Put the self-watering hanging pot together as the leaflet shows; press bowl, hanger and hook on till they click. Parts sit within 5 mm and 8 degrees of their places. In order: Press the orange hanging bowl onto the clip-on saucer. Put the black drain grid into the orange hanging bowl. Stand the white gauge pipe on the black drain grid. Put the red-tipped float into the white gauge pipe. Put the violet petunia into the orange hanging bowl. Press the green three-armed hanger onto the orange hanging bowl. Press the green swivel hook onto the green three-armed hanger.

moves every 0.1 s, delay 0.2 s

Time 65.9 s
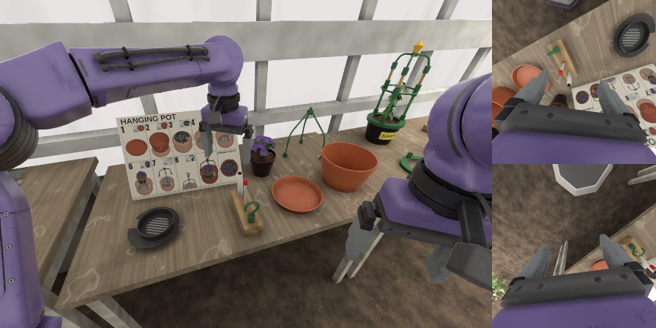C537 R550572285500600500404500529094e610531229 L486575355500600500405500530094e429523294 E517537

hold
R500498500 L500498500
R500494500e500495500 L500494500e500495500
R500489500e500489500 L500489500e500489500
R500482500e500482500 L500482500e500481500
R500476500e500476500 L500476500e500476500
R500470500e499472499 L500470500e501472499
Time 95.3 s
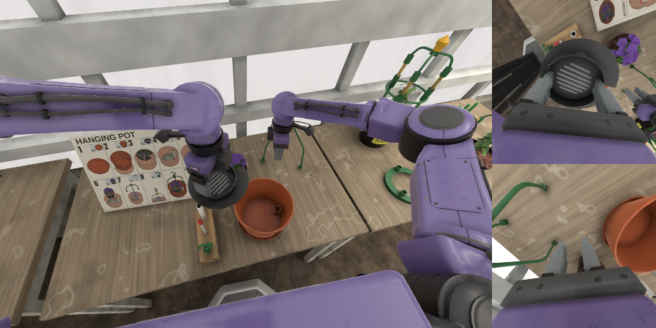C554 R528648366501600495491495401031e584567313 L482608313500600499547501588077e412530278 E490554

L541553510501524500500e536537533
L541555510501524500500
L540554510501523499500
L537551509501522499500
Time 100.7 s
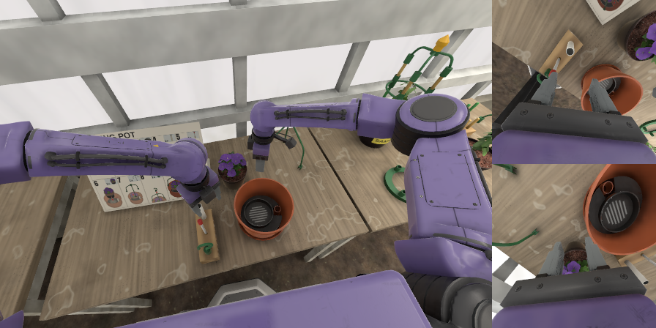C554 R507646351501600496480497402043e576562315 L464639310506600499568497573062e394546277 E490554

R448495459501508501500e465491504 L429510486498486499500e450519446
R447494459501508501500e462489502 L429511487498486499500
R447494460501508501500e458491501 L429513488498486499500
R447494461501507500500e455492499 L430514489499487498500
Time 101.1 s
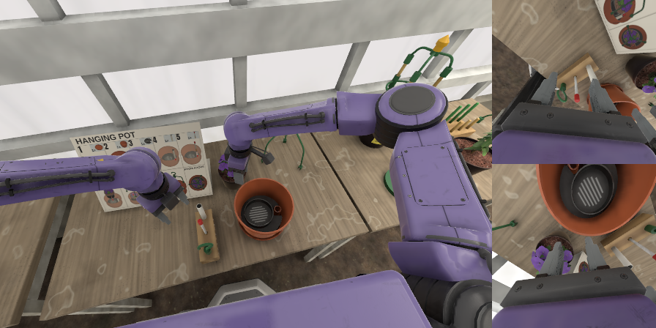C554 R490644337500600498471498404043e564558317 L441641306509600499556496583062e376552259 E490554

R447494461501507500500e453492496 L433515489499487498500
R448494463501507500500e453494494 L444513491499489499500
R451493465501507501500 L457511493499492500500
R459494471501506501500 L473507495499495500500
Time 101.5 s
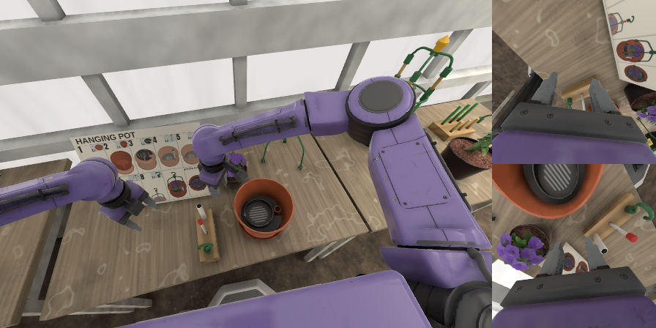C554 R472642325500600499463499407043e549555316 L419645303512599499543496590062e367561240 E490554

R470496478501505501500
R482498487 L495502499
hold
hold
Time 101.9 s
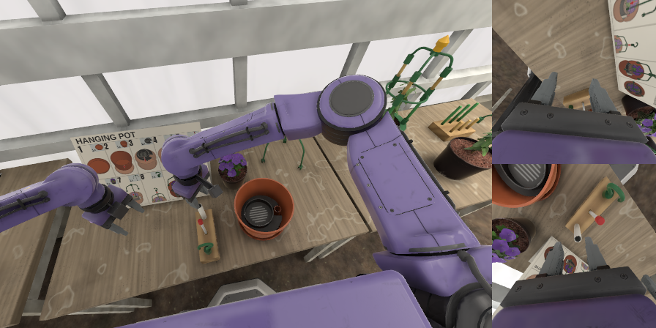C554 R461641317500600500457500410043e538554313 L413647302512599499539496592062e365564235 E490554

hold
hold
R500511500499500500500
R501522500
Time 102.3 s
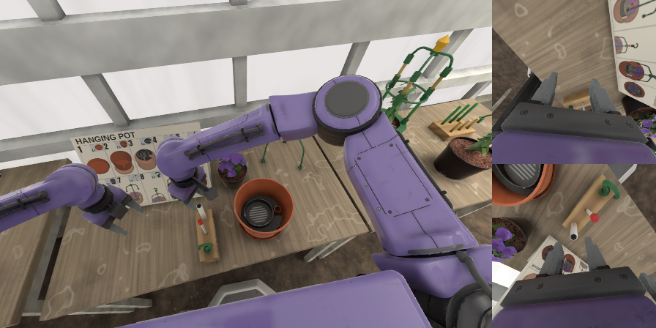C554 R460641316499600500457500410043e537554313 L412647302512599499539496592062e365564235 E490554

R501533500e493520503
R500536500e494522503
R500533499e494523503
R500526499500500500500e496518502
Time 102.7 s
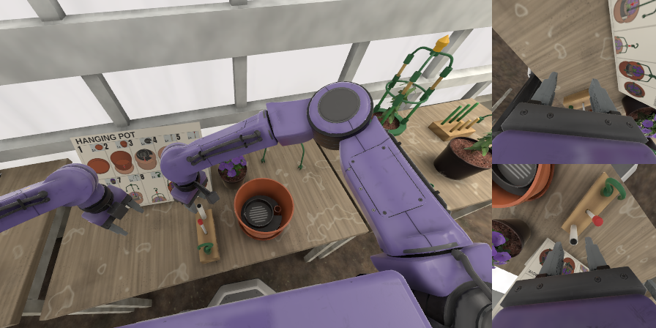C554 R460649316500600499457499410043e536559314 L412647302512599499539496592062e365564235 E490554

R500516500e498511501
Re498504500
hold
hold
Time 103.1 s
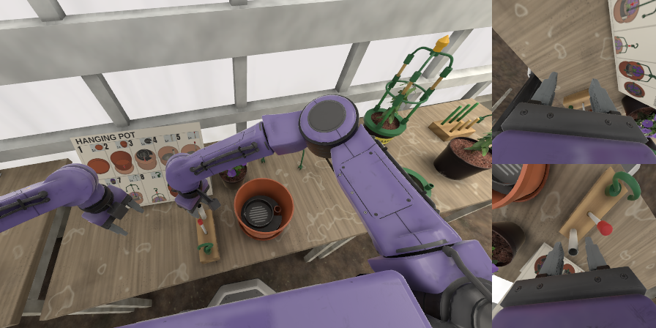C554 R460656316500600499457499410043e535563314 L412647302512599499539496592062e365564235 E490554

hold
R501500500500500500473
hold
hold
hold
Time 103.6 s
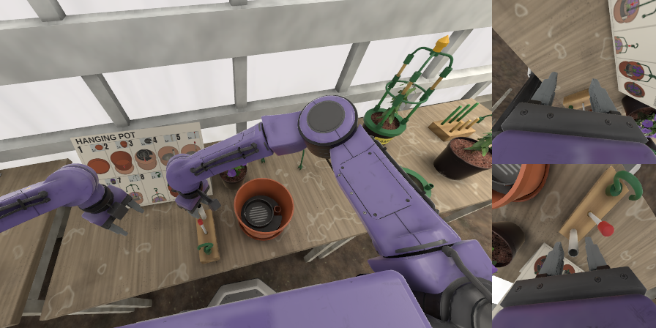C554 R460657316500600499457499410020e535563314 L412648302512599499539496592062e365564235 E490554

R500494499
R500483500
R500471500
R500461500e508479498
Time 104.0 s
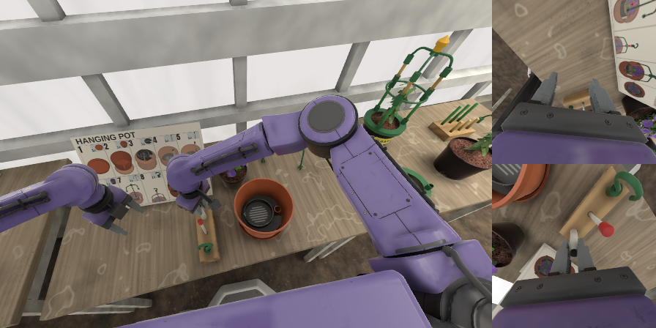C554 R460656316500600499457499410018e535562314 L412648302512599499539496592062e365564235 E490554

R504455500500499500500e512476498
R509452500500497500500e518474498
R518450500500494500500e526473499
R529449499500490500500e535471498
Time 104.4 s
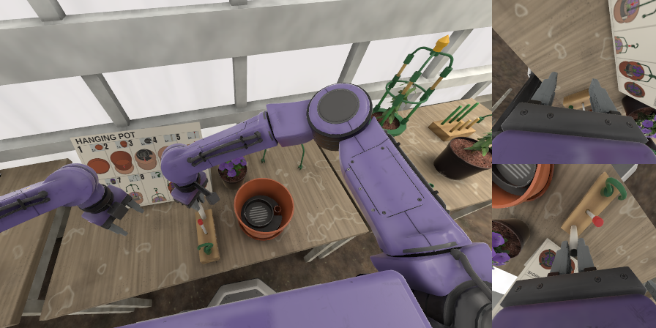C554 R461643316500600500457499410018e539554313 L412647302512599499539496592062e365564235 E490554

R539451499500487499500e545474498
R548456500499484499500e553479497
R556467500499482499500e559487497
R561481502500481500500e564496496
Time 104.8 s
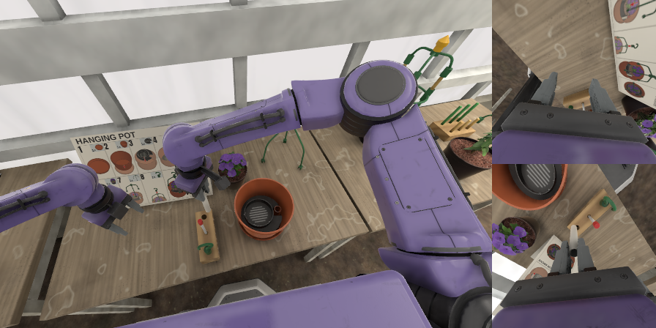C554 R470627316500600500468500405018e552545313 L412647302512599499539496592062e365564235 E490554

R565495502500481500500e566504494
R567504503500481499500e566511491
R568507505500481499500e566515487
R568506508499481499500e565518482
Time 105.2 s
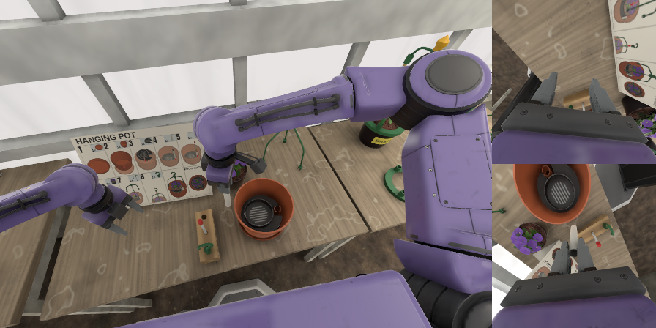C554 R489621317499600500488500401018e574545311 L412647302512599499539496592062e365564235 E490554

R567503512499481499500e564519477
R566501515500481499500e561520472
R560509515500483499500e552522473
R548523513500487499500e537525480
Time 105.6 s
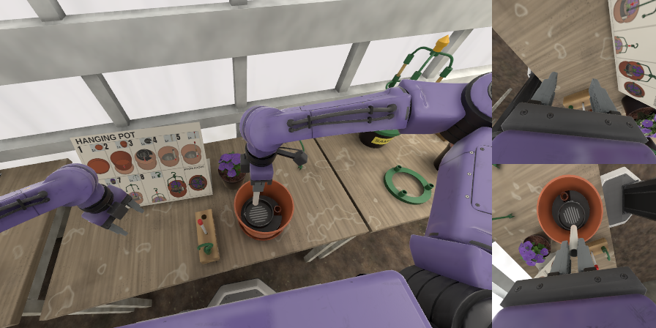C554 R511622320499600499510500400018e595551304 L412647302512599499539496592062e365564235 E490554

R533538509500491499500e523526489
R518548505e511526498
R508548502
R503542500
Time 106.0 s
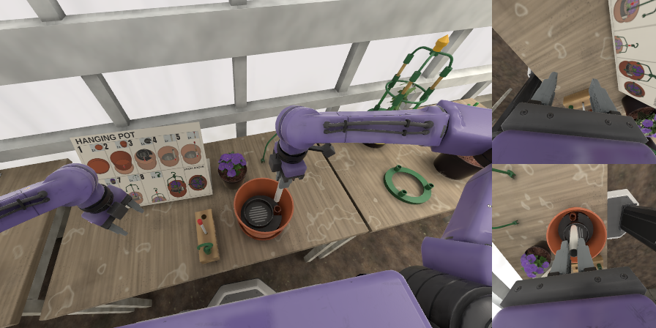C554 R526629324500600500524500403018e605560299 L412647302512599499539496592062e365564235 E490554

R501529499
R500516499500500500500
hold
R500502500
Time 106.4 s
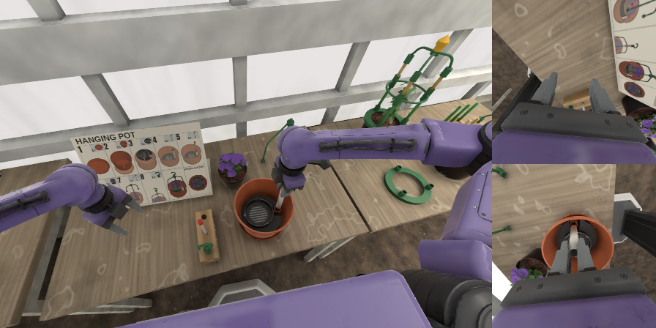C554 R527642324500600500525500403018e604564301 L412647302512599499539496592062e365564235 E490554

hold
hold
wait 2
R500502501
R500505502
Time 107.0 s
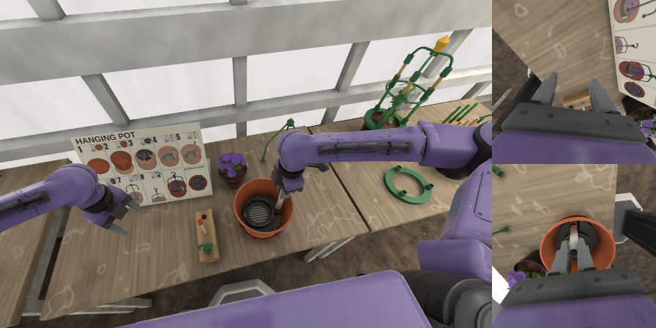C554 R527643324500600499525499403018e604564301 L412647302512599499539496592062e365564235 E490554

R500507502500500499500
R500508501
R500509500
R500510499
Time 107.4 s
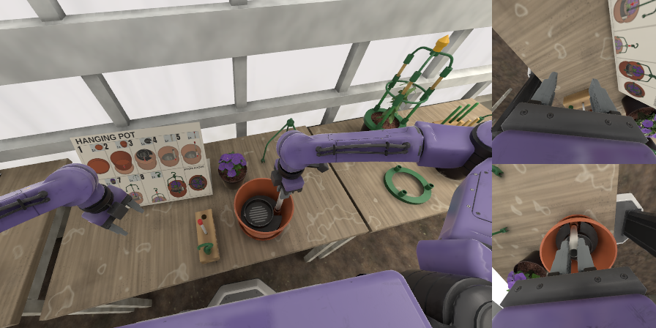C554 R527645324501600499525499403018e604565302 L412647302512599499539496592062e365564235 E490554

R500514499
R500517500
R500519500
R500519500
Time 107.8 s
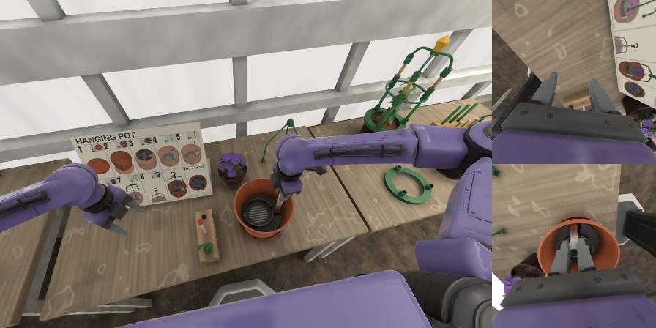C554 R527650324501600499525499403018e603566303 L412647302512599499539496592062e365564235 E490554

R500516500
R500512499e500508501
R500506500
hold
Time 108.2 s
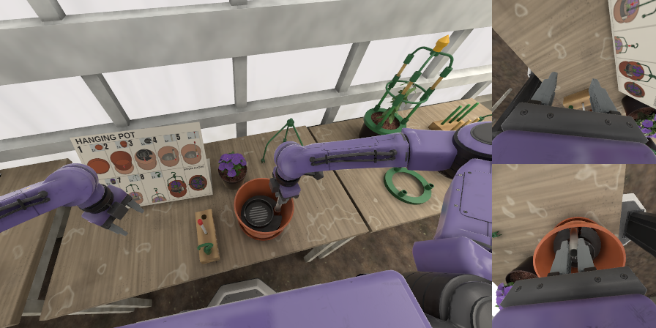C554 R527655324501600499525499403018e602569304 L412647302512599499539496592062e365564235 E490554

hold
hold
hold
R500500500500500500517 L500500500500500500474
hold
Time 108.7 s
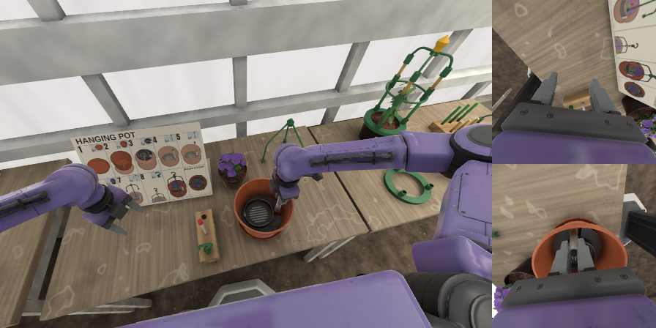C554 R527656324501600499525499403018e602570304 L412647302512599499539496592062e365564235 E490554

hold
hold
R500498500 L502499500
R500490500 L510494501500496500500
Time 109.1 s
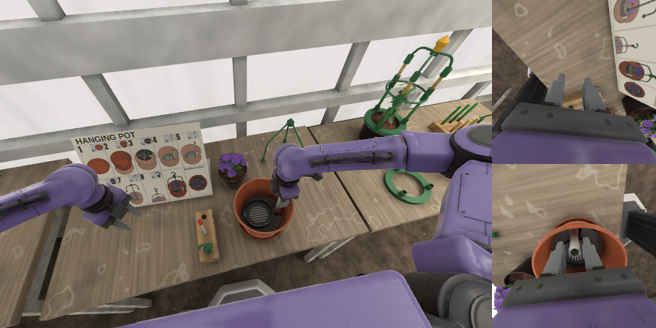C554 R527656324501600499525499403035e602570304 L412647302512599499539496592036e365564235 E490554

R501480500 L522489501499492499500
R504468498499503501500 L537484502499486498500
R510461496497506502500 L549482502499482498500
R518468494495511504500 L556485500499479497500
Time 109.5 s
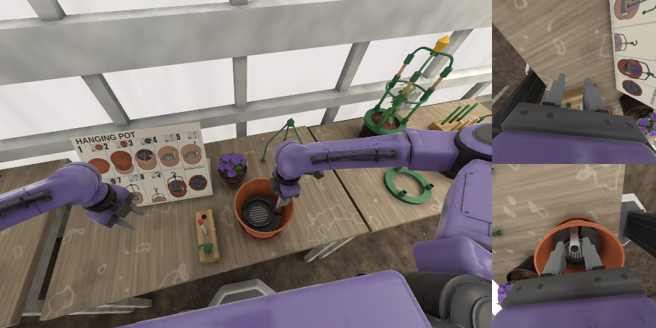C554 R528651324501600499524499403035e603567302 L418645302513599499532497595036e366561238 E490554

R525480490492515505500e530502471 L558490498498477497500
R527492488491519506500 L558495497498476496500
R526497486490520506500 L559498497498476496500e521481538
R523499485490520506500 L559497497499477496500
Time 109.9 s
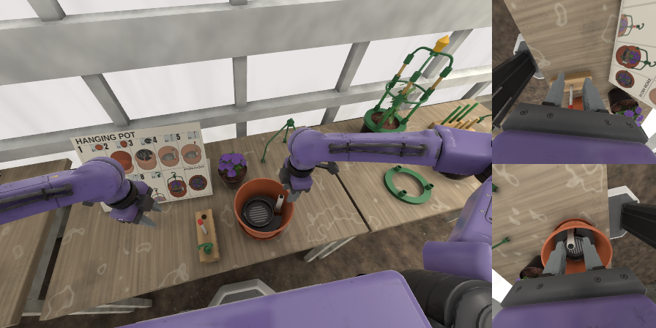C554 R534642321495600493510493401035e612566294 L436641302515599501507498600036e371552250 E490554

R520500484490520506500 L559496497499478496500
R518500483490520506500 L551495498499482496500
R519500484490520507500 L540495498499486497500
R523499486490520507500 L525496499
